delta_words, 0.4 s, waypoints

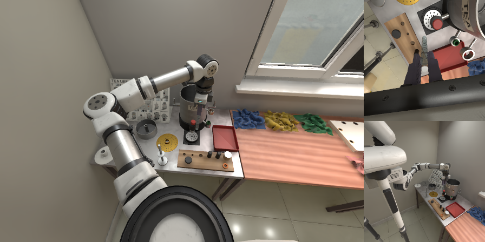R 86 440 457, -1 100 0, 26 0 96, 13. Base. Camera 743, 0 74 67, 100 0 0

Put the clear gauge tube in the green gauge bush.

R right 73 up 73 away 80 ccw 18 close 4 B500500500
